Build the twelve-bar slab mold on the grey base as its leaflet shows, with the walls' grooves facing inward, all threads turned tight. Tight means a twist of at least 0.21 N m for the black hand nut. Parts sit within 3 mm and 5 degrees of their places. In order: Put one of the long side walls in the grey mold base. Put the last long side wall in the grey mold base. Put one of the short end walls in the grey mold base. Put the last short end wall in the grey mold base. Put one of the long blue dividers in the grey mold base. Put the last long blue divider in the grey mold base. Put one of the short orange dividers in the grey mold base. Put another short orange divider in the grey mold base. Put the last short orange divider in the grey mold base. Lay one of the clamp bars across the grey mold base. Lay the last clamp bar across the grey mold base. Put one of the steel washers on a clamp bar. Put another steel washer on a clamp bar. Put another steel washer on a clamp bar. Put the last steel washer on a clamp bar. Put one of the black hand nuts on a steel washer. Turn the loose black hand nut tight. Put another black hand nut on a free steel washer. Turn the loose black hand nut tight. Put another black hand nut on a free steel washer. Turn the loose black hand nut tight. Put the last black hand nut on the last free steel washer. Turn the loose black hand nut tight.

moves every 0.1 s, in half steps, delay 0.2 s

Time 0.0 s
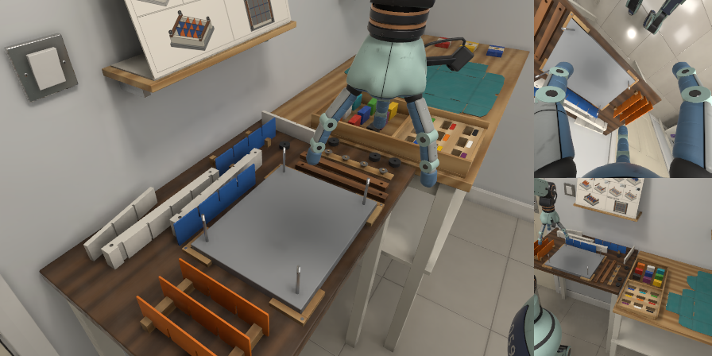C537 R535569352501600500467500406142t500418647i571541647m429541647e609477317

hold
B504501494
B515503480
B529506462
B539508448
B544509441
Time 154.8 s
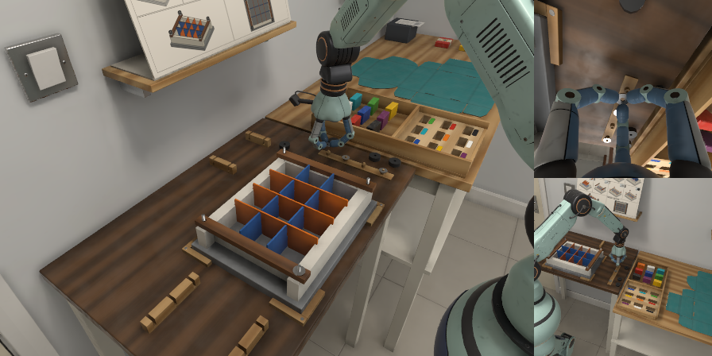C537 R535628448499600501573500569014t500485633i512507633m487507633e559511385

R428450442
R428452442
R431454444
R435460445t500503498i496497497m505498497
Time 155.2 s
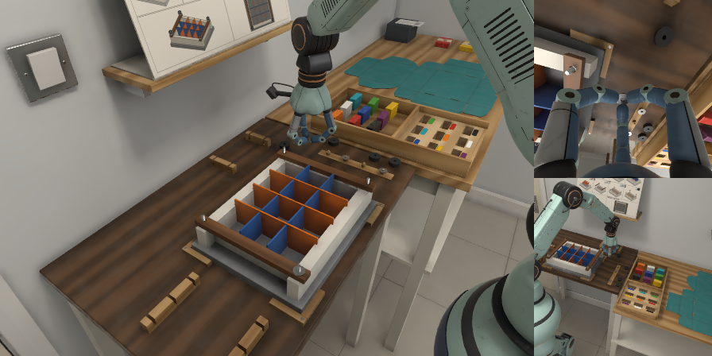C537 R521618436500600501572499569014t500485633i512507633m487507633e555504376

R452488460i496498498m504498498
R474516479t500502499
R490520493
Rt500502498
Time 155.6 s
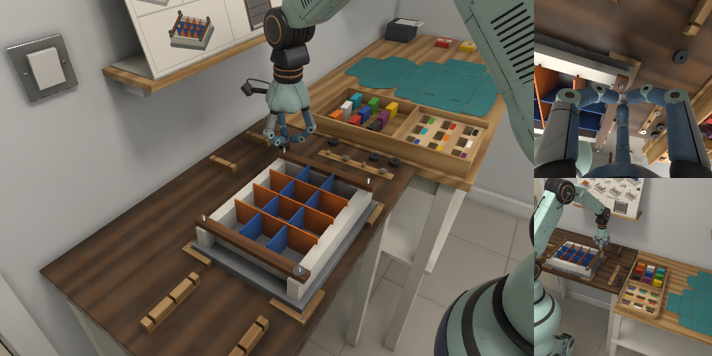C537 R509613426500600501572499569014t500485633i512507633m487507633e551501368

hold
hold
R501504503
R500508504503500499500
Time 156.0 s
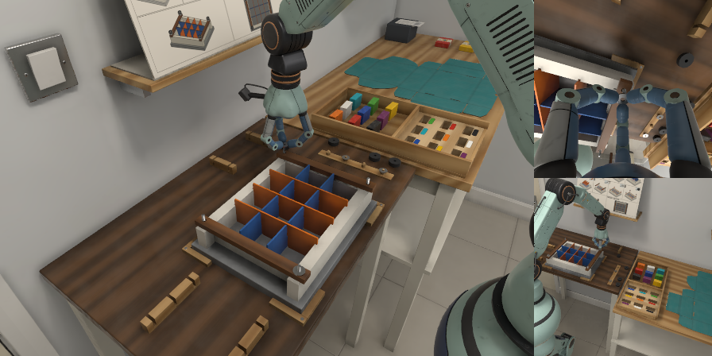C537 R508615426500600500572500569014t500485632i512507633m487507633e550502368

R498508504
R499506502
R500506500
R500506500
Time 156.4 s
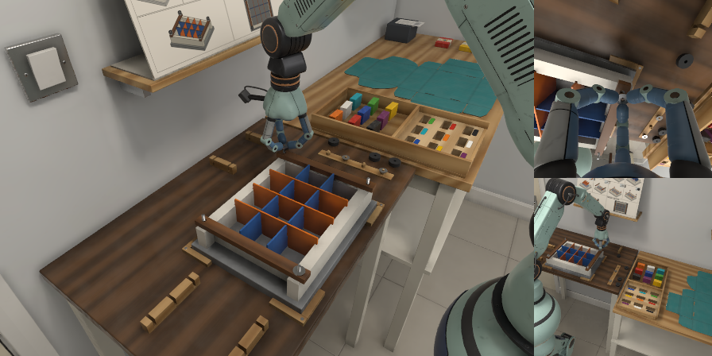C537 R508616427501600501572499569014t500485632i512507633m487507633e549502369

R500506500
R500506500
hold
hold
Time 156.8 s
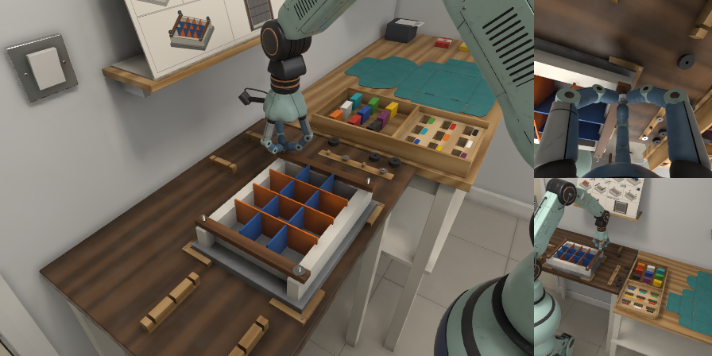C537 R508617427500600501572499569014t500485632i512507633m487507633e549503369

Rt500502499i497497497
hold
hold
R500504500
R500510500
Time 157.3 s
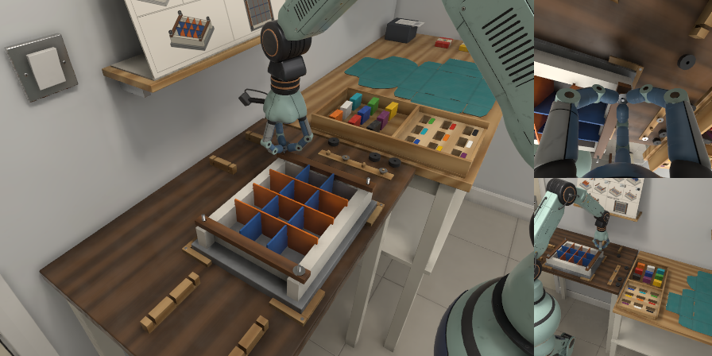C537 R508618427500600501572499569014t500485632i513507633m487507633e549503369

R500512500
R500510500
R500506500
hold
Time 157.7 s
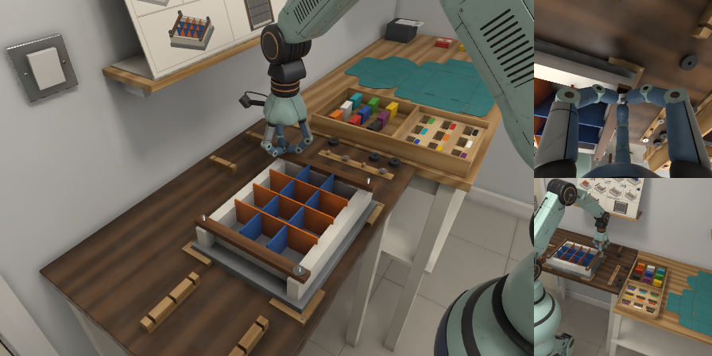C537 R508619427501600501572499569014t500485632i513507633m487507633e549504370

hold
Rt500501500i498499499m502499499
Rt500500499i499500500m500499500
Rt500498500i502501500m498501500
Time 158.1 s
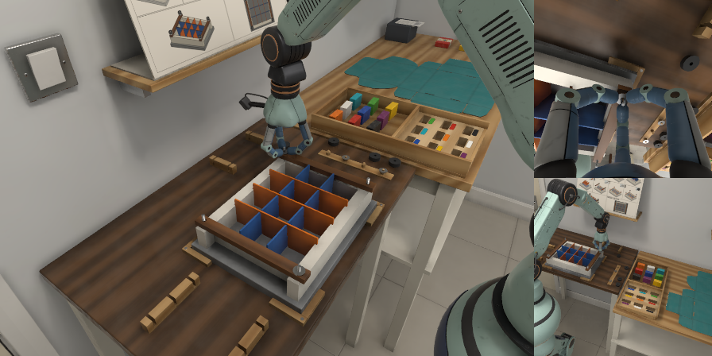C537 R508620427500600501572499569014t500485632i513507633m487507633e548504370

Rt500495500i504502500m496502500
Rt500493500i507504500m493504500
Rt500495500m494504500
Ri503503500m495504500
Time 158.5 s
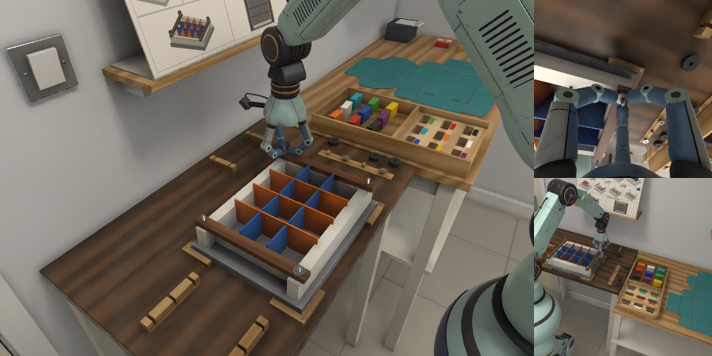C537 R508620427500600501572499569016t500483632i514507633m486507633e548504370

hold
R502488501m500501500
R504468502m501500500
R522468510
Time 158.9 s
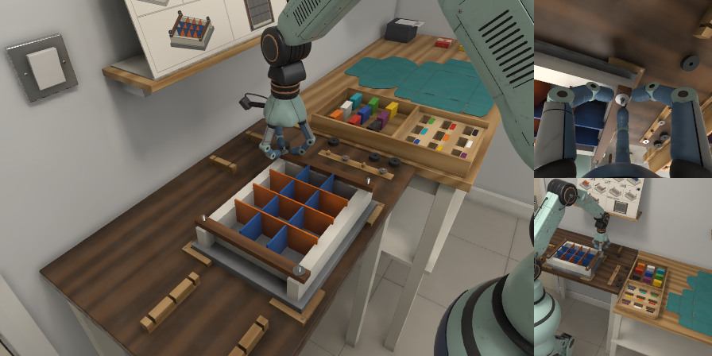C537 R508620427500600501572499569029t500478632i519511633m480511632e548504370

R553488523
R579506535
R590520540
R590528538
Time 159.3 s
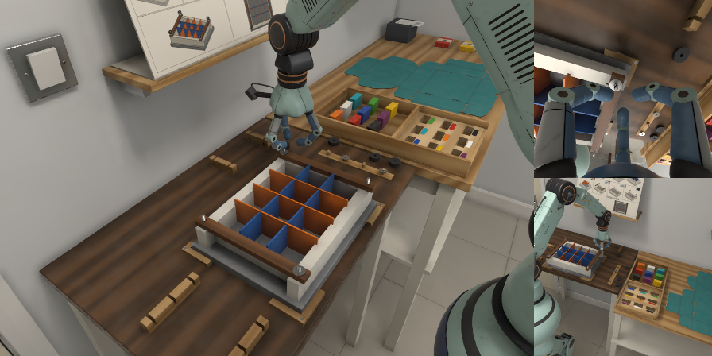C537 R514615429500600502572499569028t500478632i519511633m481511632e552501369

R590528538498500499500
R592530539
R588532539
R568536530
